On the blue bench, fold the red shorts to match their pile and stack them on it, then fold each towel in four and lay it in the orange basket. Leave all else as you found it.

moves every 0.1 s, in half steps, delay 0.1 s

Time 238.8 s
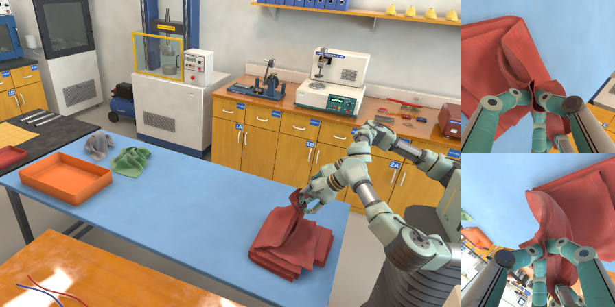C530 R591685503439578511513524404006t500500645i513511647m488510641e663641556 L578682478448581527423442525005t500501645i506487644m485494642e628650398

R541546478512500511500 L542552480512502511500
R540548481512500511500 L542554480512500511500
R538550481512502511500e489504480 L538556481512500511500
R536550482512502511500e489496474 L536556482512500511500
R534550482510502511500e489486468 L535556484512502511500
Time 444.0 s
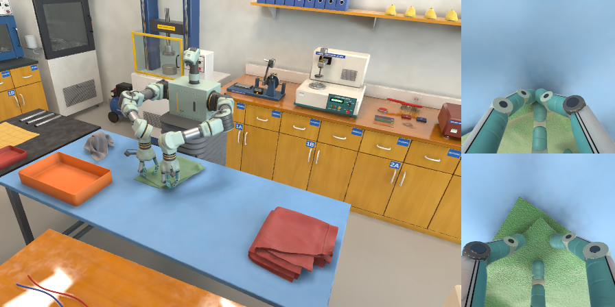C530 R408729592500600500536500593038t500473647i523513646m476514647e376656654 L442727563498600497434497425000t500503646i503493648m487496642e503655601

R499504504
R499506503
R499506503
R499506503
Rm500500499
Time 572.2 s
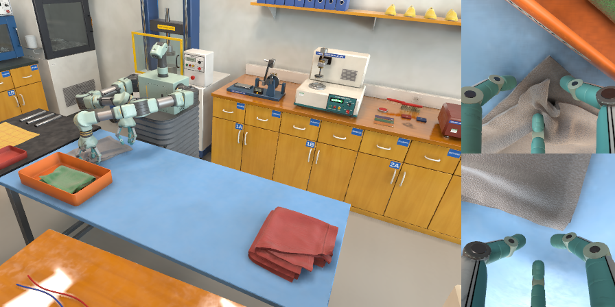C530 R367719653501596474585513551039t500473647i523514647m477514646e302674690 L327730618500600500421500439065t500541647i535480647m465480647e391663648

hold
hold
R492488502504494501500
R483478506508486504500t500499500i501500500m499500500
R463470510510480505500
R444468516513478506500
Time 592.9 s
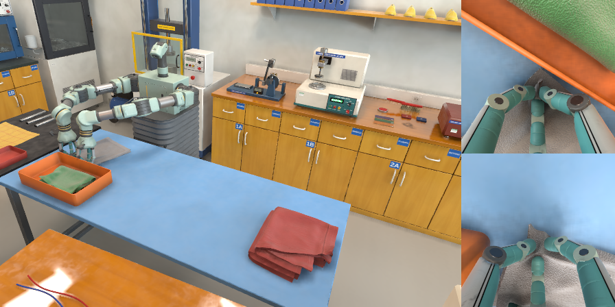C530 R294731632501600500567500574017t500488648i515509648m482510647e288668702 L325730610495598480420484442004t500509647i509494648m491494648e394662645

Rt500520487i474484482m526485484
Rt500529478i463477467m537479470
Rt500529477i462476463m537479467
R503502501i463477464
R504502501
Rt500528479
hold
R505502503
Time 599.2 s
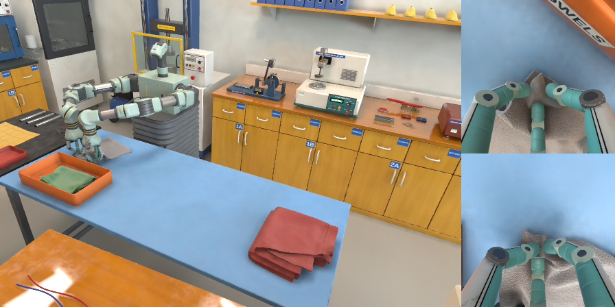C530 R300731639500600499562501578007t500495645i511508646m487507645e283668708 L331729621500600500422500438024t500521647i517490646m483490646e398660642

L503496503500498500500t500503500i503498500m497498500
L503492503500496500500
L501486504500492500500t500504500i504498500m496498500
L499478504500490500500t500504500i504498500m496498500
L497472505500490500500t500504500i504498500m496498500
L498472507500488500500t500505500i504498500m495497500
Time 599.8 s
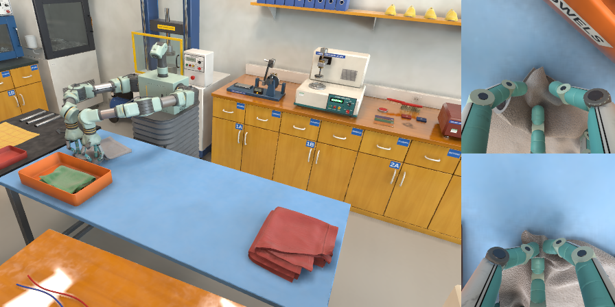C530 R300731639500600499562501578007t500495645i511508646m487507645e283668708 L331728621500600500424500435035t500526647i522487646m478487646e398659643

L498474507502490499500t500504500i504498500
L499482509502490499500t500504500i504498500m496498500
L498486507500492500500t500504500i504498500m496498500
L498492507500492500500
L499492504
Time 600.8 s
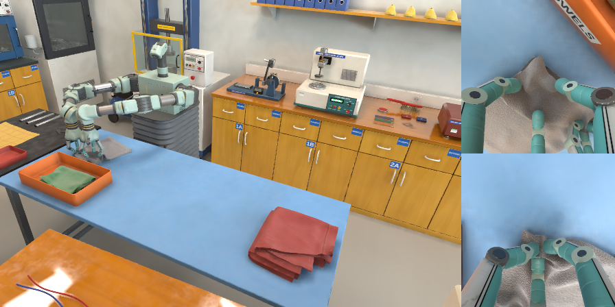C530 R300731639500600499562501578007t500495645i511508646m487507645e283668708 L329723623500600501430501428051t500534647i529483646m471483646e396656644

L505506503
L506514504
L506524504499500503500
L506526504
L506528504
L506524504
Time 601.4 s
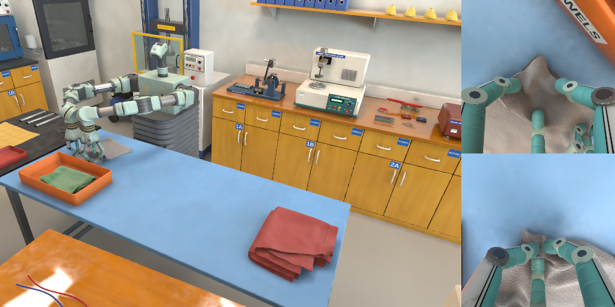C530 R300731639500600499562501578007t500495645i511508646m487507645e283668708 L329726623500600500430500428051t500534647i529483646m471483646e397658644

L504518505
hold
hold
Lm500500501
hold
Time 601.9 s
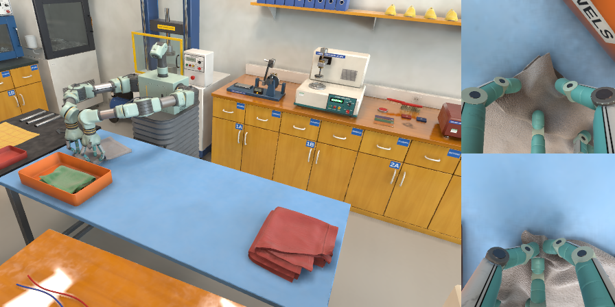C530 R300731639500600499562501578007t500495645i511508646m487507645e283668708 L329730624499600500430500428051t500534647i529483646m471483647e397660643

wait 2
L503502501
Lm499499500
L504504501
hold
L505504503
hold
Li501499501
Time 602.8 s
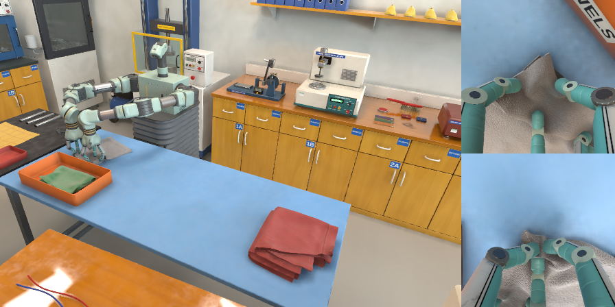C530 R300731639500600499562501578007t500495645i511508646m487507645e283668708 L329730624499600500430500428051t500534647i529483646m471483646e397661643

hold
L503504501
Lm499500501
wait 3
L503494501
L504490501
L504486501499500498500t500501500
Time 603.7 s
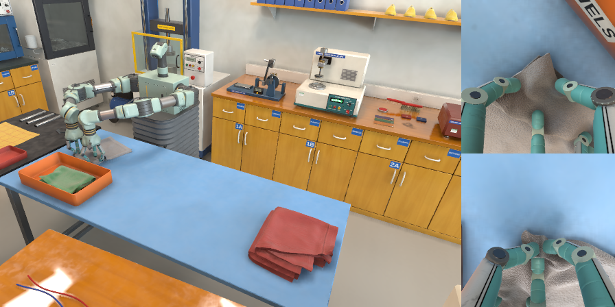C530 R300731639500600499562501578007t500495645i511508646m487507645e283668708 L329730624499600500430500428052t500534647i529483647m471483646e397661643

L505486503t500502500i502499500m497499501
L503488501
L502492499t500503500i503499500m495497500
L501494496m498498499
L501496496m499499499
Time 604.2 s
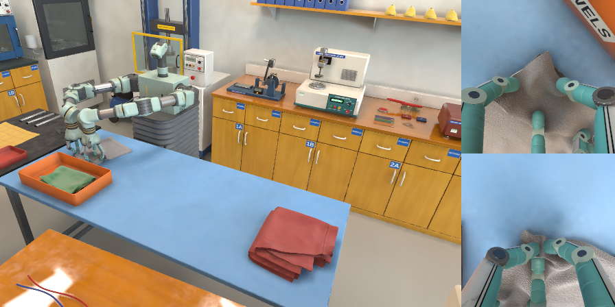C530 R300731639500600500562501578007t500495645i511508646m487507645e283668708 L329728624500600500430500428056t500536647i531482647m468482647e397660644

L501500497
L502504499
L504510501
L504512501
hold
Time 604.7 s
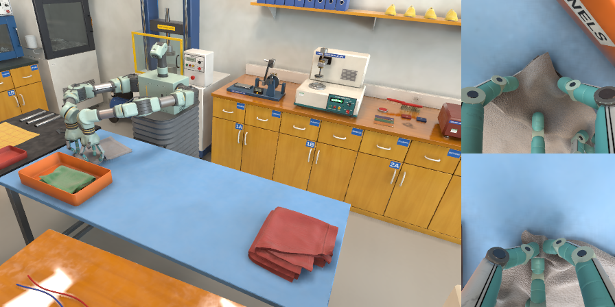C530 R300731639500600499562501578007t500495645i511508646m487507645e283668708 L329729623500600500430500428059t500537647i533482647m467481647e396660644

L504506501
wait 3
Li500499499
L503502503
L503504503
hold
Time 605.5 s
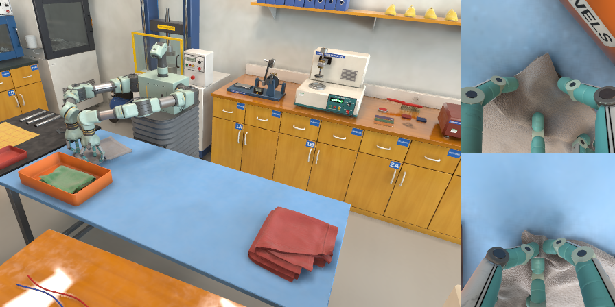C530 R300731639500600499562501578007t500495645i511508646m487507645e283668708 L329730623500600500430500428059t500537647i532481646m467481646e396661644

Lm501501500
L504504501m501501501
Li501500501
L504504501
L504506501
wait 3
L503504501t500495500i496502500m505503500
hold
Lt500495500i496502500
Lt500495500i496502500m504503500
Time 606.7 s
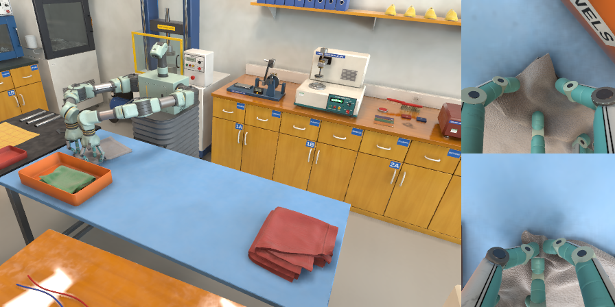C530 R300731639500600499562501578007t500495645i511509646m487507645e283668708 L329731623500600501430501428053t500533647i530483647m470482647e396661644

Lt500495500i496502500m504503500
Lt500495500i496502500m504503500
Lt500495500i496503500m504503500
Lt500495500i496503500m504502500
Lt500495500i496502500m504502500
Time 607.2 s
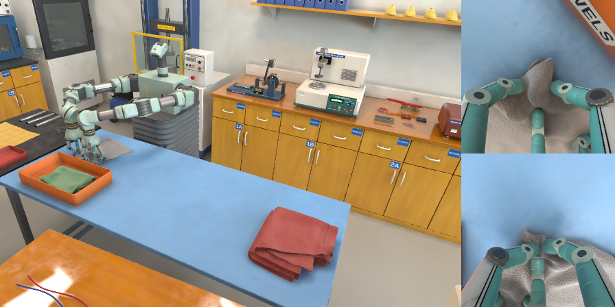C530 R300731639500600499562501578007t500495645i511509646m487507645e283668708 L329731623500600501430501428042t500526647i525486647m472484646e396662644

Lt500495500i496502500m500500501
Lt500495500i496502500
Lt500495500i496502500
Lt500495500i496502500
Lt500495500i495502500
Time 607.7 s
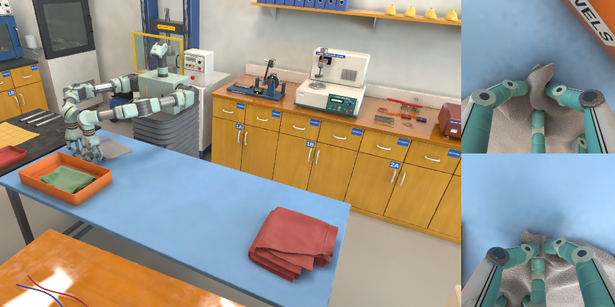C530 R300731639500600499562501578007t500495645i511509646m487507645e283668708 L329731623500600501430501428033t500519647i520488647m473484647e396661644

Lt500495500i495503500
Lt500495500i495503500
Lt500494500i495503500
Lt500494500i495503500
Lt500494500i494503500
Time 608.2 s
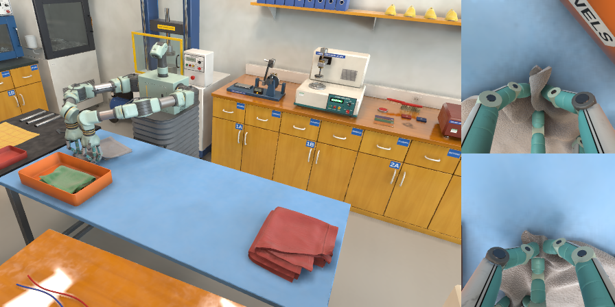C530 R300731639500600499562501578007t500495645i511509646m487507645e283668708 L329731623500600501430500428025t500513647i515491647m472484647e396661644

Lt500493499i494504499
L503506503t500492499i493504499
L503506503t500496498i495503498m503501499
Lt500484490i480512487m519511492
Lt500472481i466521472m534519481
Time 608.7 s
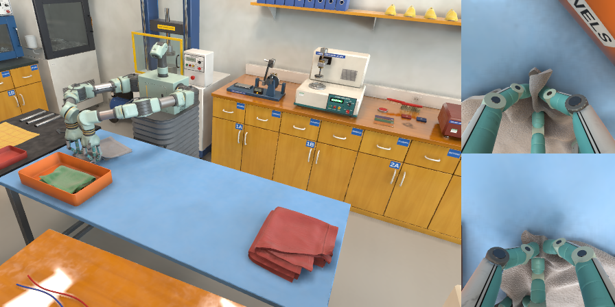C530 R300731639500600499562501578007t500495645i511509646m487507645e283668708 L329730623500600500430500428021t500509648i513492649m473484647e396661644

Lt500466474i460525460m540523472
Li461525461m532518476
Lm529517478
Li461525462
L503504503
L501504504
hold
L501504504
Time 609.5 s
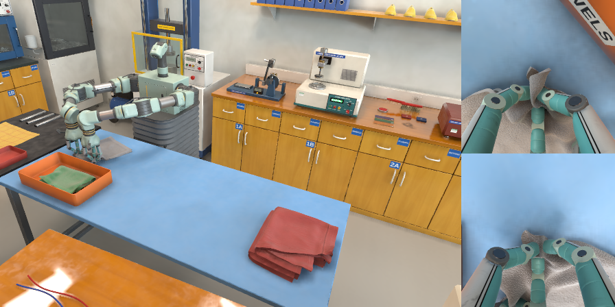C530 R300731639500600499562501578007t500495645i511509646m487507645e283668708 L329731623500600500430500428008t500505646i511491647m485491642e395662644

L501504504
L499504504
hold
L499504504
hold
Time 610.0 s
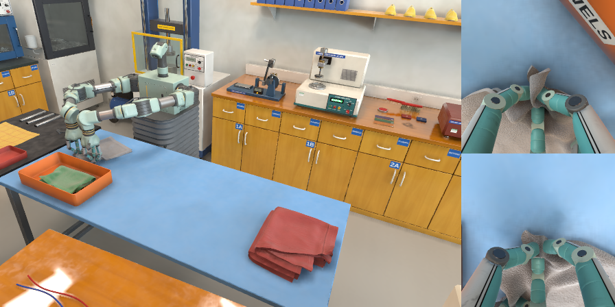C530 R300731639500600499562501578007t500495645i511509646m487507645e283668708 L328731623500600500430500428008t500505646i511491647m485491642e395662645

L499504504
hold
L499504504
L499504504
hold
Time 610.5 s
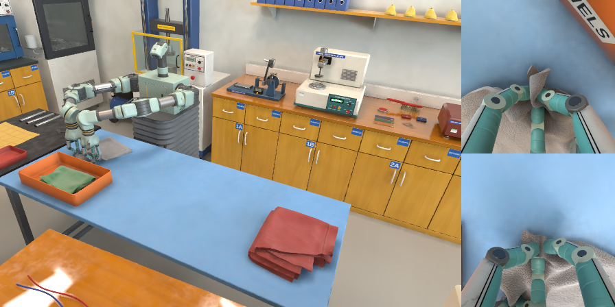C530 R300731639500600499562501578007t500495645i511509646m487507645e283668708 L328731623500600500430500428008t500505646i511491647m485491642e394662645

L500504506
L500504506
hold
L499504504500500500500
L499504504
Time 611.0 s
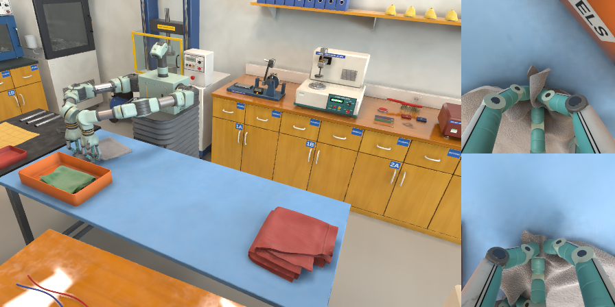C530 R300731639500600499562501578007t500495645i511509646m487507645e283668708 L327731623500600500430500428008t500505646i511491647m485491642e393662646

hold
L500504506
hold
hold
hold
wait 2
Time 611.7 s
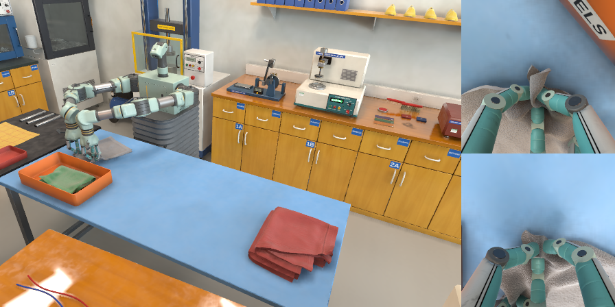C530 R300731639500600499562501578007t500495645i511509646m487507645e283668708 L327731624501600500430500428008t500505646i511491647m485491642e393662646

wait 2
R503484501 L502490506501500502500
R503468503502498499500 L504474505
R503450503501496497500 L504456505501500504500
R503438503499494498500 L506442506502500506500
R505430503497492499500 L509432508
R508428504496492499500 L513426506500500506500
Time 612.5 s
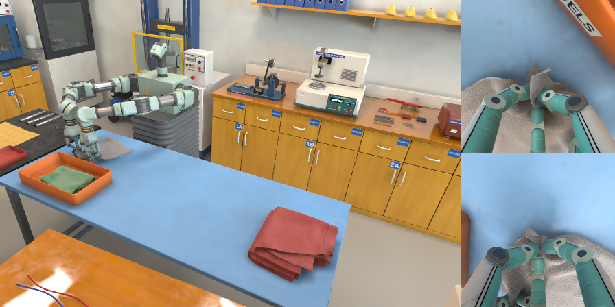C530 R300724639501600500560500580006t500495645i511509646m487507645e283665708 L326725624499600500430499428008t500505646i511491647m486491642e394659645

R511426503494490500500 L513426506498500507500
R511426503492490501500 L516426503496498508500
R515428501492490501500 L516428503496498508500
R515430501492492501500 L518432505496498506500
R517436501494492500500 L518436505496498506500
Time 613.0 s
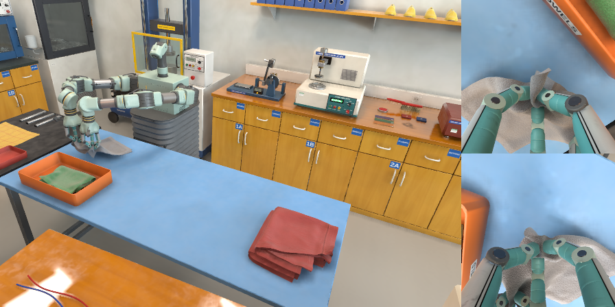C530 R302711639501600495555503583006t500495645i510509646m487507645e282657710 L328712625494600498431495428008t500505646i511491647m486491642e400650643

R515444499494492500500 L518446505
R511460501 L513460502
L509478501499500503500
hold
R504496501
